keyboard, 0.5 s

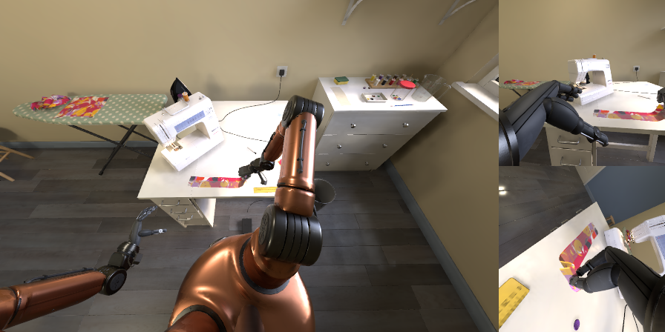R -25 786 465, 0 99 14, -100 -1 3, 0, tips 12 29 105, 15 40 105, 6 36 59, -9 34 52. L -357 659 202, 59 54 60, 48 37 -80, 81, tips 13 10 103, 18 -89 104, 3 -89 105, -11 -90 102. Camera 841, 0 82 57, 100 0 0

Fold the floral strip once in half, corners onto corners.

R> a56 r55 w2 i4
